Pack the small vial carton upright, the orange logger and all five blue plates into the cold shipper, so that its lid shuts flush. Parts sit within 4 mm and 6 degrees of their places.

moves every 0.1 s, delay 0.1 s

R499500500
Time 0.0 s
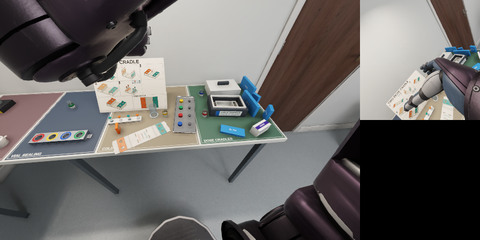C546 R469512321435524573576512564081t513490603i518589604m503590605r489590602l476588586e539478267

hold
Ri501500500r500491501l500498501
R499500499m501500500r500464495l502480506
Ri502500500m502500500r502446473l505455497
Rr502456456l506448473
Rl504466460
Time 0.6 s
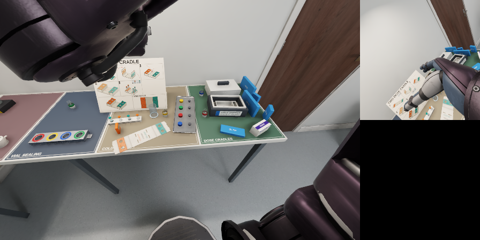C546 R469512321435524573576512564081t513490603i519589604m504590605r489555597l478567591e539478267

hold
Rl500500487
Rr500500498l501500498
R499501500r500500498l500500498
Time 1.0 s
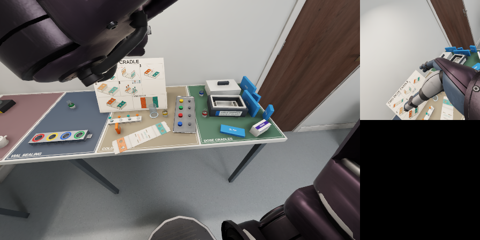C546 R469512321435524573576512564081t513489603i520589604m505590605r491533559l482533552e539478267

R500503501497500501500
R501508502492500502500r500500498
R503514503487500504500r500500498e509503506
R504520503482500507500e512503508
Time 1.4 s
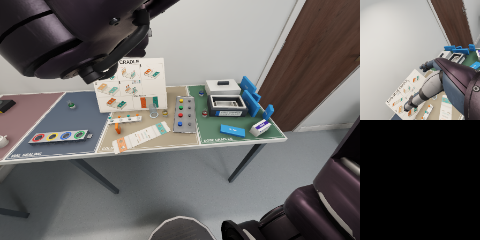C546 R469514321435527571576517563081t513489603i520589604m505590605r491533557l482533551e541479269

R504524501476499510500e516505511
R503526499471499513500e520508515
R502527496467499516500e523511517
R499526493464498521500e526513519
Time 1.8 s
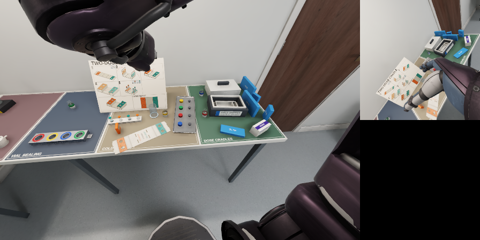C546 R470523321431538561572543555081t513489603i520589604m505590605r491533556l482533550e546481272

R495520490462498526500e529516520
R492511488460499531500e531519521
R490499490459501536500e533523521
R490486495458503541500e535526521
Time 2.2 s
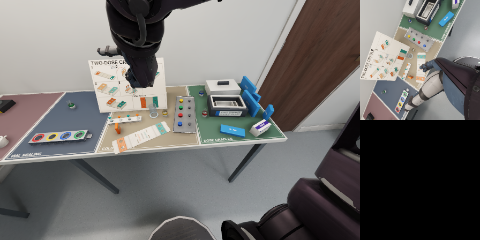C546 R468531317414535538543589516081t513489603i520589604m505590605r491533556l482533550e560489281

R493473505459507545500e536530519
R501463519460512549500e537533517
R512456535461517551500e538536514
R528455553461523552500e538538511
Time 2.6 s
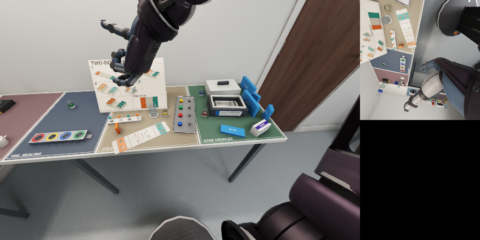C546 R466521319407503536491595469081t513489603i520589604m505590605r491533556l482533550e570497287

R545462568462528550500e537540507
R562476579462533547500e536542504
R577495583462537543500e534542500
R590515582461539539500e532541496
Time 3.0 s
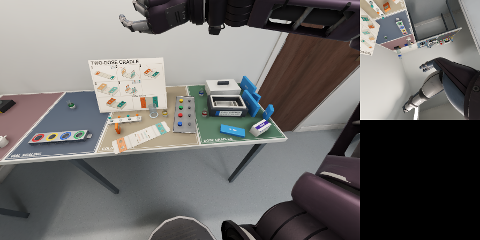C546 R487505349443476578419531450081t513489603i520589604m505590605r491533556l482533550e587516290

R597537574460539534500e530540492
R600555561459538530500e528539489
R609576549459539524500e527541485
R623596536459541519500e528545479
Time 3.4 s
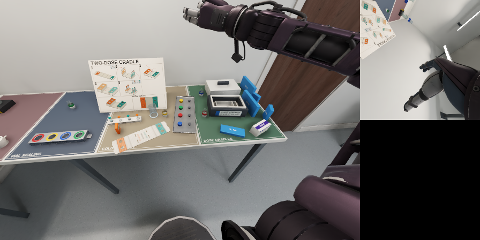C546 R522519375490506599403478491081t513489603i520589604m505590605r491533556l482533550e595527287

R630611516459540514500e527545473
R622613493460536510500e524542470
R604606472463530509500
R585593459466525508500
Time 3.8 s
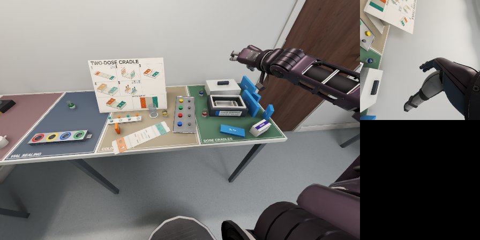C546 R571561382530559575422471555081t513489603i520589604m505590605r491533556l482533550e605544278

R567577455471519508500
R550560457476514507500
R535543463482510505500
R522529472487507504500
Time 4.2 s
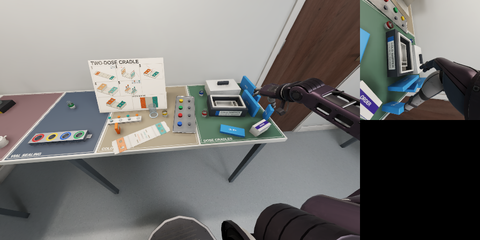C546 R600594365538586535443491582081t513489603i520589604m505590605r491533556l482533550e610554267

R511515485493504502500
R503505494
R500500499
hold
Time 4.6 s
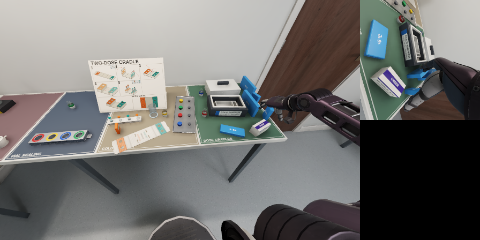C546 R607602357536591522449500586081t513489603i520589604m505590605r491533556l482533550e611556263

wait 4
R497499500
hold
hold
R499499499
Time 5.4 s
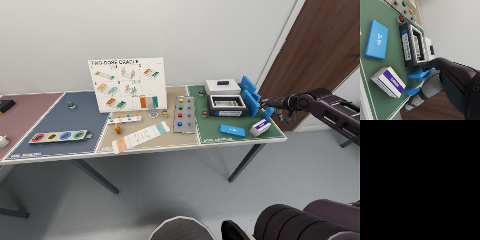C546 R607602357536591522449500586081t513489603i520589604m505590605r491533556l482533550e611556263

hold
Rt500502501i500498501m500498500
R499507500t500512501i500492501m500488500
R499518501i500493501
R500531501499500500500t500506500i500495500m500495500
R500539501t500503500i500496500m500496500
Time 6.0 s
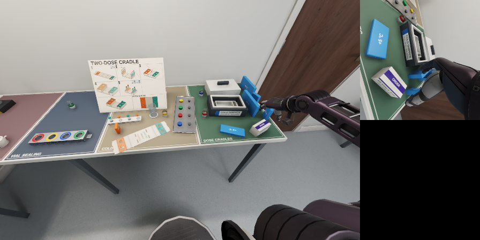C546 R607606357536591522449500586068t513500605i520582606m505579605r491533556l482533550e611556264

R499538501i500496500
R499532500t500507501i500498501
R499525500t500501500i501500500
R499518499t500507500i500497500m500497500r500500499l500500499
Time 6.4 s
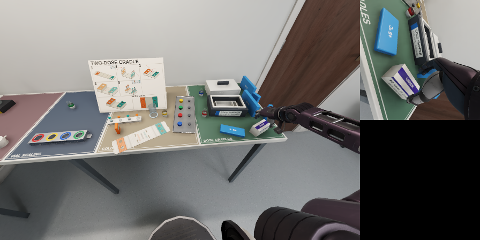C546 R607619358536591521449500586063t513502605i520578606m505577605r491533556l482533550e610555267

R498512499t500515499i500491500m500492499r500500498l501500498
R498506500t500498500i500499500m500501500r500500499l501500500
R499503500m500503500
Rt500490500r500500501l500500501
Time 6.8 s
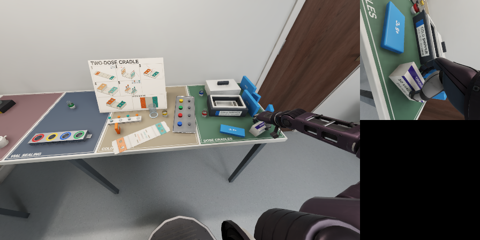C546 R607625358536591521449500586052t513509605i520574606m505574605r491533555l482533549e609555270

hold
hold
Rt500501500m500498500
Rt500504500i500497500m500495500
hold
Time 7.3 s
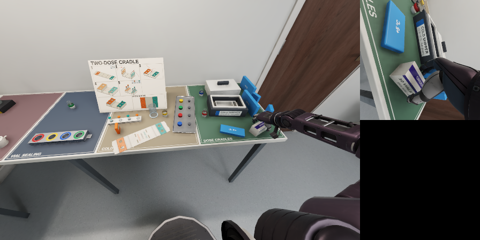C546 R607625358536591521449500586061t513503605i520577606m505576605r491533556l482533550e609555270

Rt500504500m500495500
Rt500503500i500497500m500495500
Rt500503500m500495500
Rt500503500i500497500m500495500
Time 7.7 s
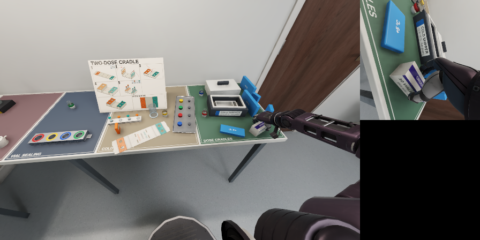C546 R607625358536591521449500586050t513508605i520572606m505568605r491533556l482533550e609555270

Rt500503500i500497500m500495500
Rt500503500i500496500m500495500
Rt500504500m500495500
Rt500499500i500496500m501500500
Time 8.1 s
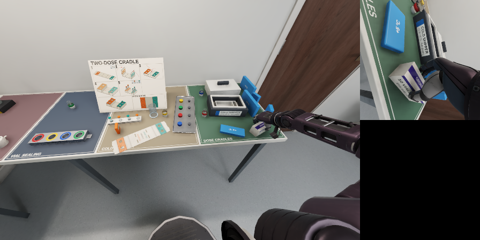C546 R607625358536591521449500586044t513510605i520568606m505564606r491533556l482533550e609555270

Ri500495500m500501500
Ri500494500
Ri500494500
hold
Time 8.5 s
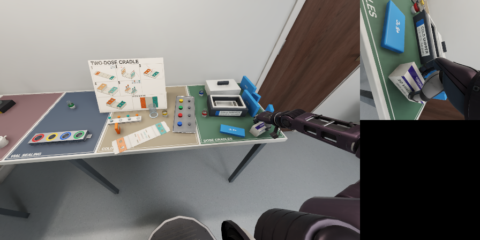C546 R607625358536591521449500586043t513508605i520563606m505565606r491533556l482533550e609555270

Rt500506499i499497499m500497499
Rt501512499i499496499m500494499r500500498l500500498
Rt501516498i499494498m500493498l501500498
Rr500500497
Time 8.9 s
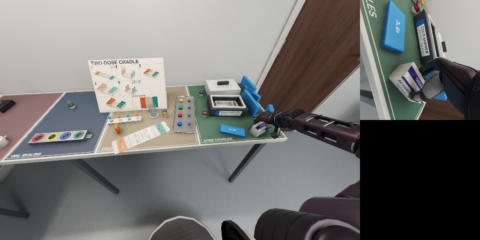C546 R607625358536591521449500586040t513510604i520563606m505563605r492533555l482533549e609555270

R498490499t501515498i499491498m500493498l501501498
R498478499r500500498l501500498
R498463501500502500500r500500498l500500498
R497454503500504500500t500514498r500500498l500500498
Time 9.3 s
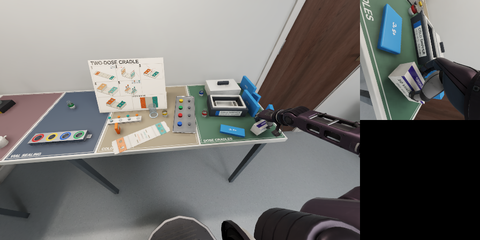C546 R607620358536591521449500586039t513511604i520562605m505562605r492533552l483533547e610555268

R494452510500508500500
R491457517500513500500r500500498l500500498
R489467524500518499500
R488478527500520499500
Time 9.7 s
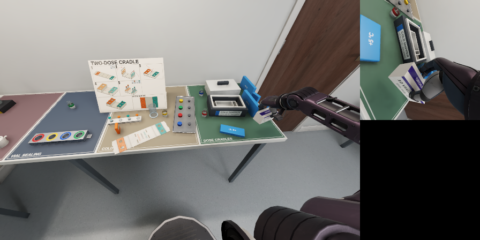C546 R604602364539591515464500593039t513511604i520562605m505562605r492533550l482533544e609552271

R488485527500521500500i500492499r500501498l500501499
R488487526501521500500
R489487526501521500500
R489488525500520499500
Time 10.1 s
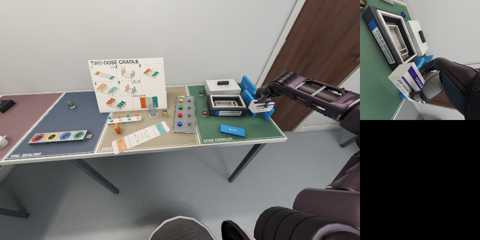C546 R600596374542591503492500600039t513511604i520562605m505562605r492534548l482534543e602547285

R490490521500517499500
R492491516500513499500
R495494509501508500500
Rt501515498r500501499l500501499
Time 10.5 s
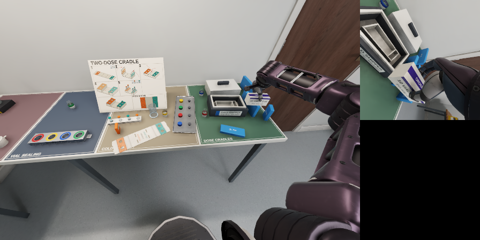C546 R598593380542591495511500599039t513511604i521562605m505562605r492534548l482534543e594544294

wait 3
Rr499501500
hold
hold
R500498498
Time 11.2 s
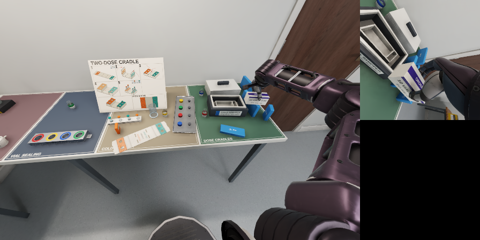C546 R598593381542591496511500599039t513511604i521562605m505562605r491536547l482535542e594544294

hold
hold
hold
B502501501
B511506507
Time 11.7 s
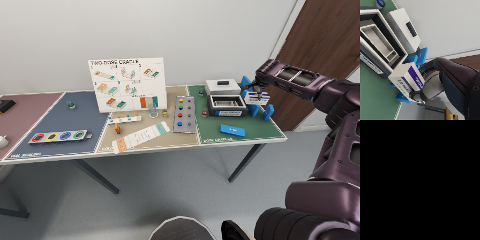C546 R598593381542591496511500599039t513511604i521562605m505562605r491536547l482535542e594544294

B525513516
B537520524
R494501505499500499500t502515498r500501500 B541522527
B535519523
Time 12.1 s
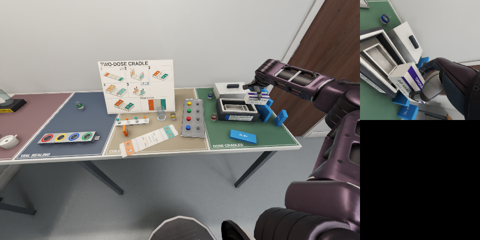C546 R597593381542591495511500599039t513511604i521562605m505562605r491536547l482535542e594544294

B521511514
hold
hold
hold
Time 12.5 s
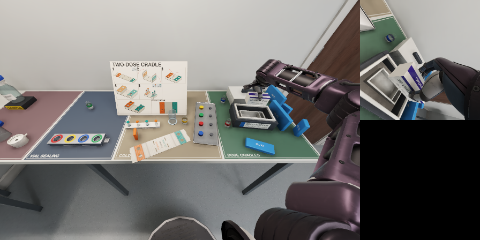C546 R598593380542591495511500599039t513511604i521562605m505562605r491536547l482535542e595544294

hold
hold
hold
hold
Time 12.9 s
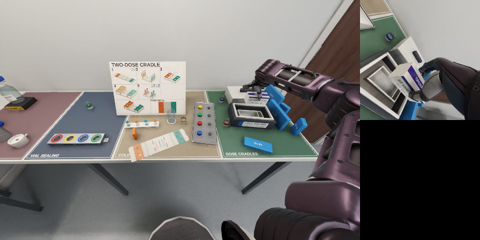C546 R598593380542591495511500599039t513511604i521562605m505562605r491536547l482535542e594544294

hold
R499510499
R499521500
R500532501
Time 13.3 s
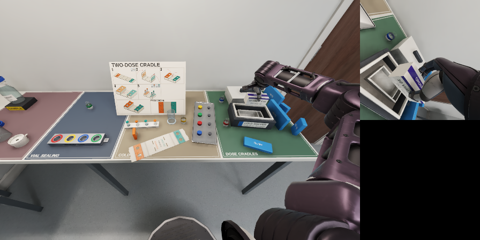C546 R598596381542591495511500599039t513511604i521562605m505562605r491536547l482535542e594544295

R501536501501499500500
R501533500
R500525499
R499514499
